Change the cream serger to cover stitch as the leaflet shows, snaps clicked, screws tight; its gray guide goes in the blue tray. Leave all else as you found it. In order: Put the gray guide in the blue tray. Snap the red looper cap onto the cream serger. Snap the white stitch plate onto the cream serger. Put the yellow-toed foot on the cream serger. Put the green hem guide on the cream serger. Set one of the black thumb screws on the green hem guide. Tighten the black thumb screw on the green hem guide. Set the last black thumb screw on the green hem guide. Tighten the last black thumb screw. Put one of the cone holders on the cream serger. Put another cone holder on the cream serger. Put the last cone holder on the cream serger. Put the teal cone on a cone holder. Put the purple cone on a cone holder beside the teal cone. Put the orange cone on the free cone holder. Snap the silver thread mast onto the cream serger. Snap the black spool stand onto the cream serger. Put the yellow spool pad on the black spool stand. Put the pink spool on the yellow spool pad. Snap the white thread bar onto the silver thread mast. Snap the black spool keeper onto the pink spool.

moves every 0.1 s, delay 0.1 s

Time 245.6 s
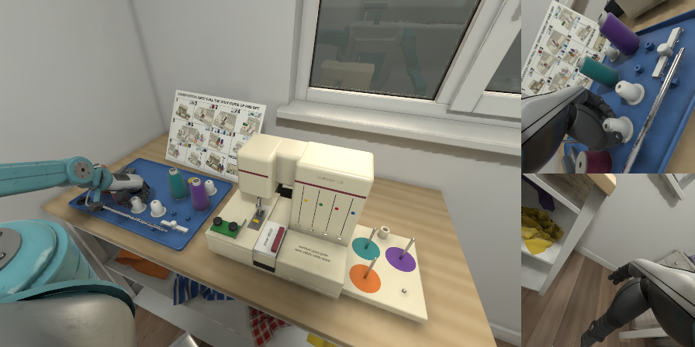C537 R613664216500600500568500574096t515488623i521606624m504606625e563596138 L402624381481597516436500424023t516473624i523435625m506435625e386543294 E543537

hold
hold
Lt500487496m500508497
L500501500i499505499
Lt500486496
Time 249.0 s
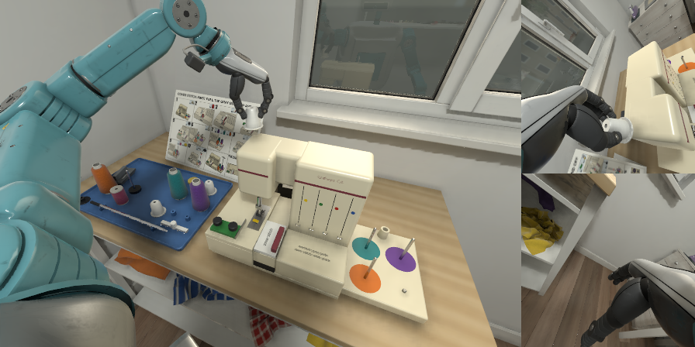C537 R613664216500600500568500574096t515488623i521606624m504606625e563596138 L504546373501599515405506470022t515472624i524436625m506435626e422533335 E543537

L550490475501497502500
L549490476501497502500
L549490476501497502500e543482510
L549491475501497502500e544480507
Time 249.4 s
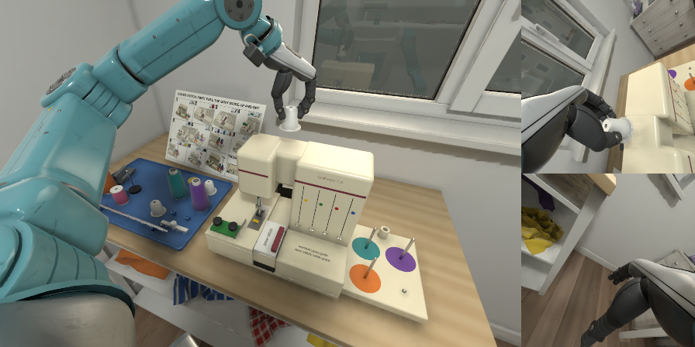C537 R613664216500600500568500574096t515488623i521606624m504606625e563596138 L525542362497599517406503465022t515472624i524436625m506435626e439527341 E543537

L550491475501497501500
L550493476501497501500
L550495476501497502500
L550497475501496502500
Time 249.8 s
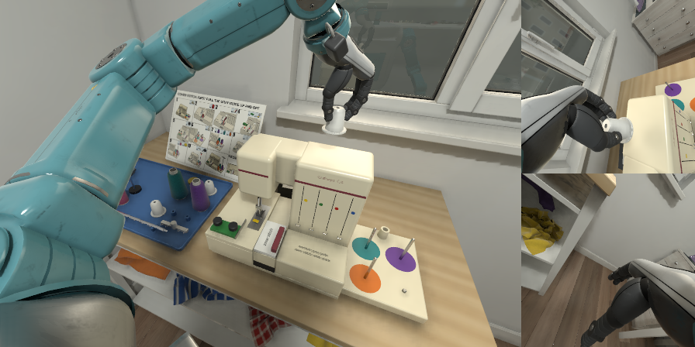C537 R613664216500600500568500574096t515488623i521606624m504606625e563596138 L543539353494598518408501462022t515472624i524436625m506435626e455522342 E543537

L550498475501495502500e553484488
L550502475501494502500e552486484
L549506475501494502500e552491481
L547514476501493501500e551496479
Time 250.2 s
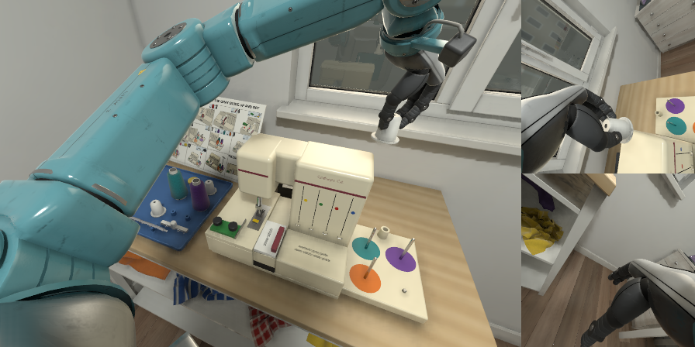C537 R613664216500600500568500574096t515488623i521606624m504606625e563596138 L564539343489598518411498454022t515472624i524436625m506435626e478515338 E543537

L543523479501491501500e546503479
L532535485502489501500e536510484
L519546491502488500500e524515492
L504552498501488499500i499507497m500510496
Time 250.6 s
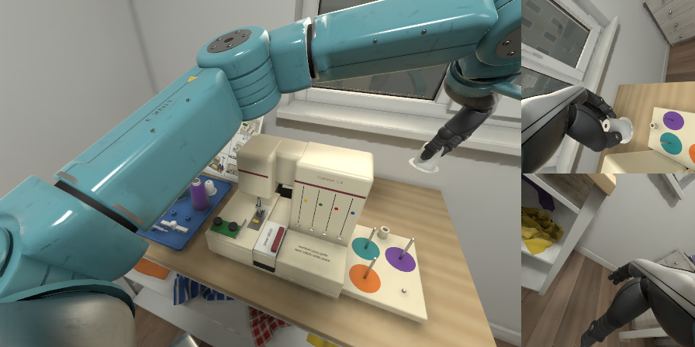C537 R613664216500600500568500574096t515488623i521606624m504606625e563596138 L581554335483597518420497440022t515472624i524436625m506435626e499518329 E543537

L493554503501489499500
L487554506501490500500
L486553507501490500500
L486552507501490500500e496523507
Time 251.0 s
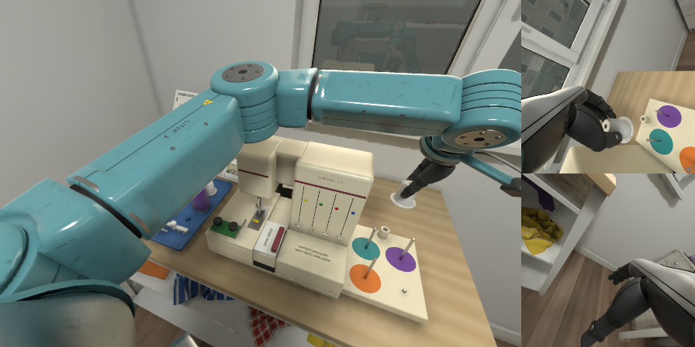C537 R613664216500600500568500574096t515488623i521606624m504606625e563596138 L577576336481597516431499428022t515473624i524436624m506435625e498529332 E543537

L487549506501491500500e497521505
L491540504501493500500e498517503
L495530502501496500500
L499516501
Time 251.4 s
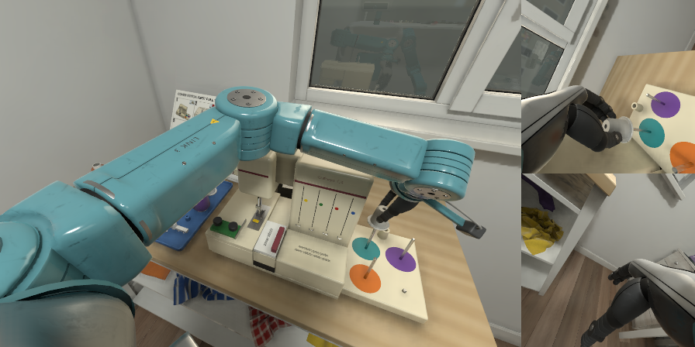C537 R613664216500600500568500574096t515488623i521606624m504606625e563596138 L573594338480597516439500421022t515473624i524436624m506435625e497536334 E543537

hold
hold
hold
L502505500
L504511500500500501500
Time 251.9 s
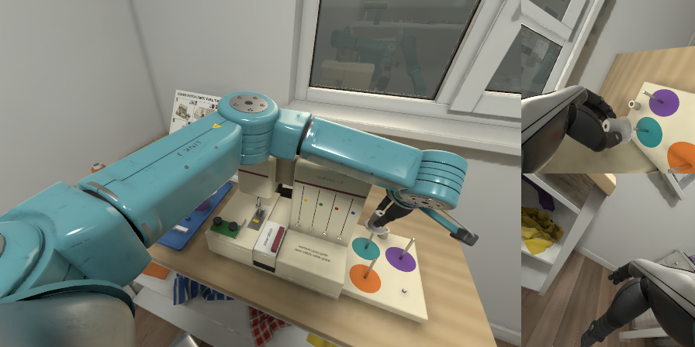C537 R613664216500600500568500574096t515488623i521606624m504606625e563596138 L573595338480597516439500421022t515473624i524436624m506435625e498537334 E543537

L503519500
L501526500
L500534500
L500538500
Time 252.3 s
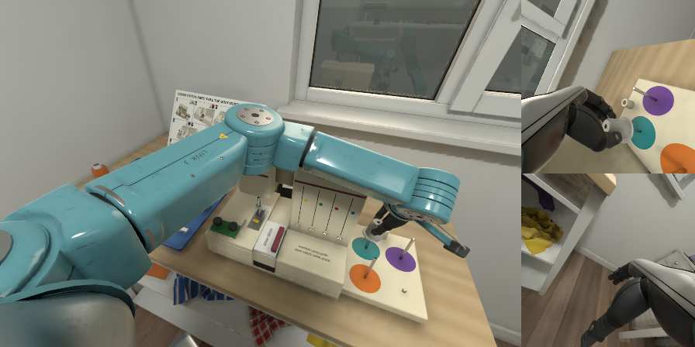C537 R613664216500600500568500574096t515488623i521606624m504606625e563596138 L574604338479596516439499421022t515473624i524436624m506435625e499542333 E543537

L500533500
L500523500e503510497
L500512500t501485496i499506499
hold
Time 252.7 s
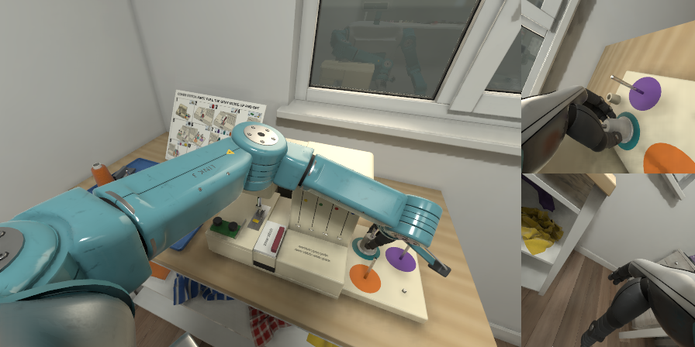C537 R613664216500600500568500574096t515488623i521606624m504606625e563596138 L574617338479596516439499421022t515473624i524436624m506435625e501549331 E543537

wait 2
Lt501492498i499503499m500505498
Lt500499500i500500499m500501500
Lt500501500i500499500m500499500
Lt500501500i500498500m500498500
Lt500502500i500498501m500498500
Lt500502500i500497500m500497500
Lt500508500i500491501m500491500
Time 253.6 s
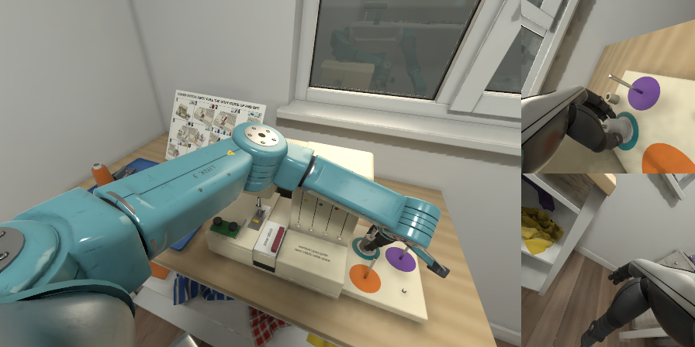C537 R613664216500600500568500574096t515488623i521606624m504606625e563596138 L574617338479597516439500421027t515476624i524434625m507433626e501549331 E543537

Li500491500m500491500
Li500492500
hold
hold
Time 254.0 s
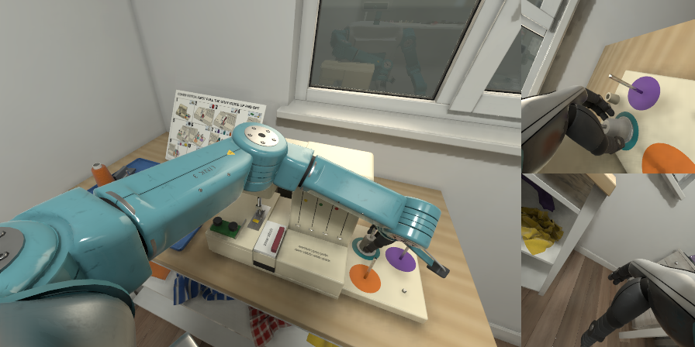C537 R613664216500600500568500574096t515488623i521606624m504606625e563596138 L574617338479596516439499421043t515483624i524425625m507424626e501549331 E543537

hold
L500493500
L500479500
L500466499t500499500
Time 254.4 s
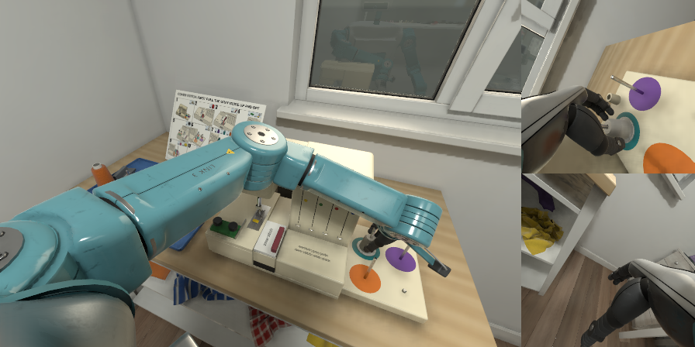C537 R613664216500600500568500574096t515488623i521606624m504606625e563596138 L574615338479597516439499421045t515483624i524424625m507423626e500549331 E543537

L502458497499500500500
L503452495498500501500e501472500
L504447492498501502500
L505443491498501502500
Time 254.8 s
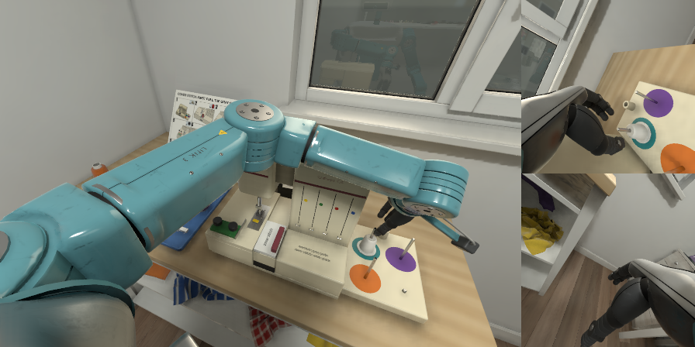C537 R613664216500600500568500574096t515488623i521606624m504606625e563595138 L574596337479597514438498421044t515482624i524424625m507423626e500540332 E543537

L505443491498501502500
L505444492498500502500
L504444492498500502500e505471489
L499444494498501501500e501470491
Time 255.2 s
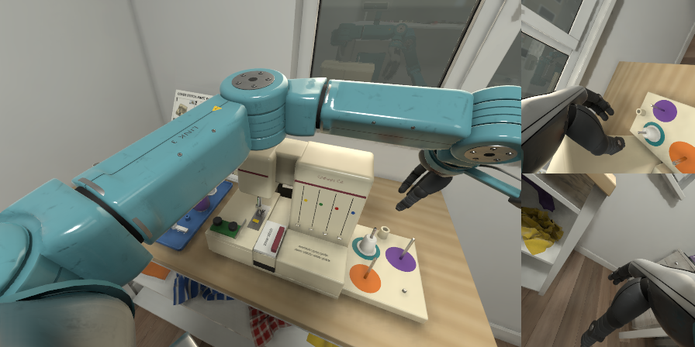C537 R613664216500600500568500574096t515488623i521606624m504606625e563595138 L577569332476596511438494422044t515482624i524424625m507423626e502525328 E543537

L491444497498502501500e493470494
L480450502497502501500
L468457508497503500500
L457468513497503499500
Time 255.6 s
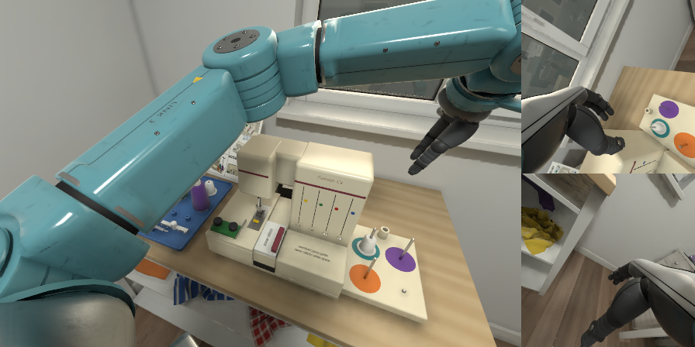C537 R613665216500600500568500574096t515488623i521606624m504606625e563596138 L569548333476597509435490425044t515482624i524424625m507423626e495515330 E543537

L450477516498503499500
L447486518498503499500
L446493519498503499500e445503518
L446499520498502499500
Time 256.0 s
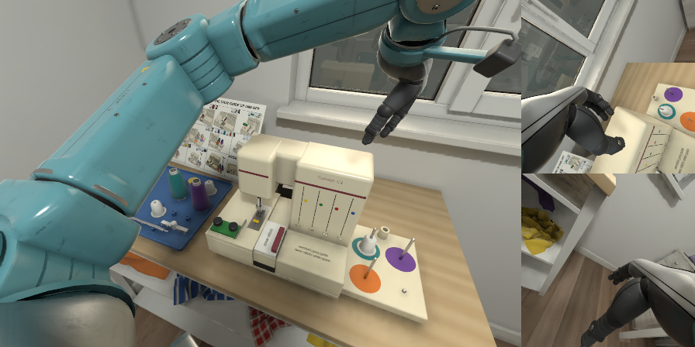C537 R613664216500600500568500574096t515488623i521606624m504606625e563596138 L547541340479597507431490428044t515482624i524424625m507423626e473514338 E543537

L446503521498502499500
L446506521498503499500
L446507521498503499500
L446509520499502498500
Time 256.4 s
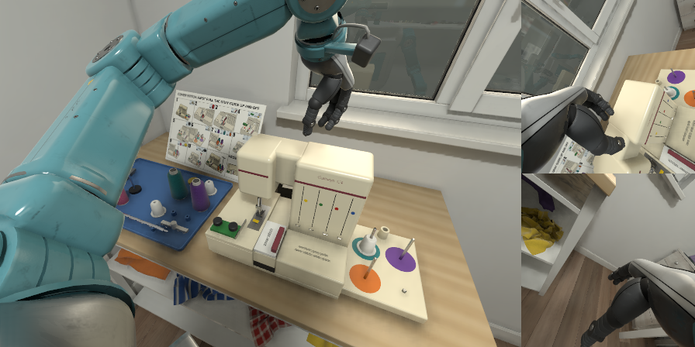C537 R613664216500600500568500574096t515488623i521606624m504606625e563596138 L524543349482598506428490431044t515482624i524424625m507423626e449521342 E543537

L447510520499502498500
L448512520498502499500
L448514520498501499500
L448516519499499498500
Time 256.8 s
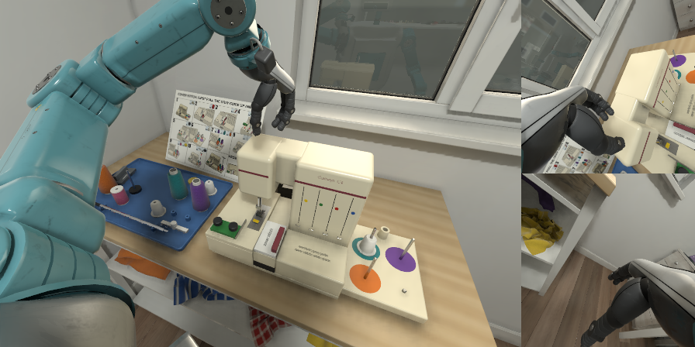C537 R613664216500600500568500574096t515488623i521606624m504606625e563596138 L504547356484599504426491433044t515482624i524424625m507423626e431528339 E543537

L448518518499498498500
L449521518499498498500
L450523517499497498500
L450525516499495498500
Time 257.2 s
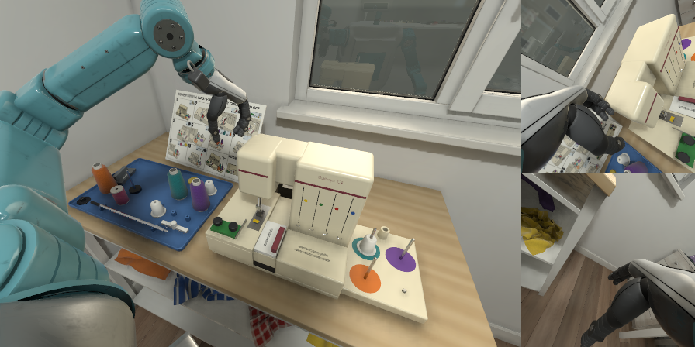C537 R613664216500600500568500574096t515488623i521606624m504606625e563596138 L482555364488599503427493432044t515482624i524424625m507423626e411536328 E543537

L451526515499494498500e469515468
L452529514499493498500e473516469
L453531513500492498500
L454533511500490498500
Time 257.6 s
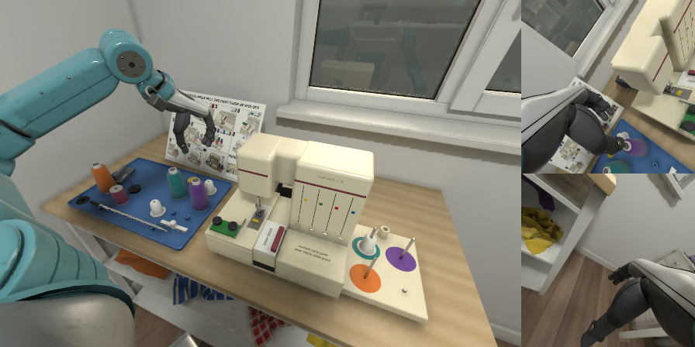C537 R613664216500600500568500574096t515488623i521606624m504606625e563595137 L459568371491600500435495424044t515482624i524424625m507423626e394544310 E543537

L455536509500489498500
L458538509500488498500
L459539508500487498500e488509473
L460541507500486498500e491510476
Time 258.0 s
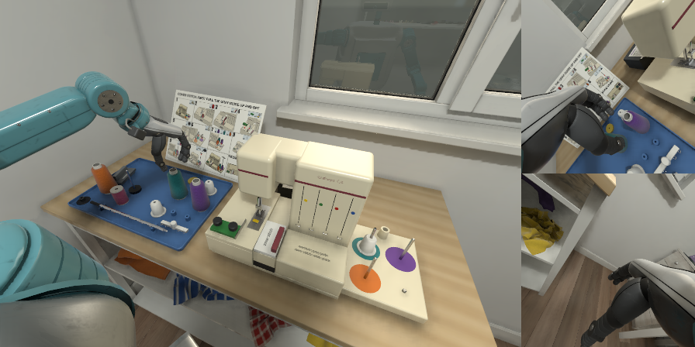C537 R613664216500600500568500574096t515488623i521606624m504606625e563596138 L441585375495600499449496414044t515482624i524424625m507423626e388547298 E543537

L462543505501485497500e493507479
L464544504501484498500e494506481
L467544503501483498500e496508485
L472540501501485498500
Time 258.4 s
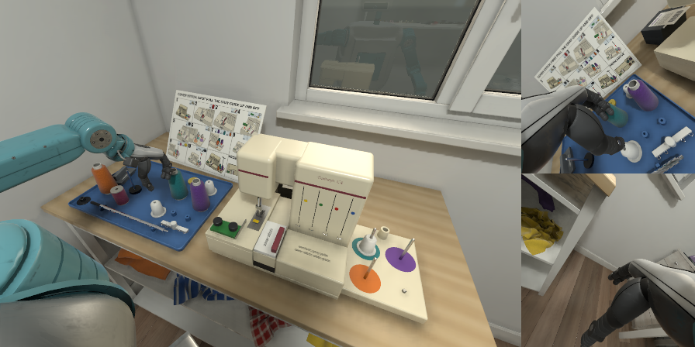C537 R613664216500600500568500574096t515488623i521606624m504606625e563596138 L425603377499600499470498404044t515482624i524424625m507423626e386550290 E543537

L479531501501488499500
L487519500501492500500
L494509500
hold
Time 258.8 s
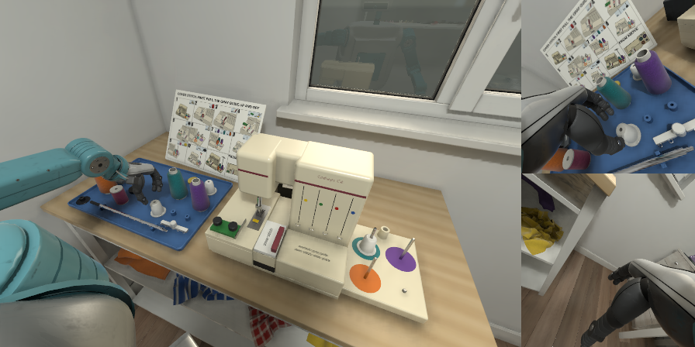C537 R613664216500600500568500574096t515488623i521606624m504606625e563595138 L419612377500600500482500402044t515482624i524424625m507423626e385551288 E543537

L501500500500500500500
hold
hold
L501508501
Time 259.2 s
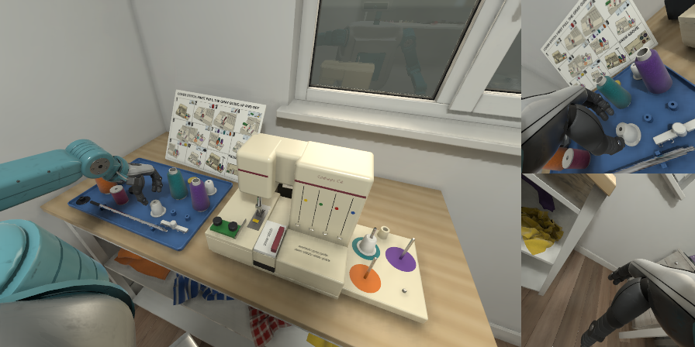C537 R613664216500600500568500574096t515488623i521606624m504606625e563595138 L419612377500600500482500402044t515482624i524424625m507423626e385551288 E543537

L502516501
L501518501
L501517501501500500500
L501515500e502506502
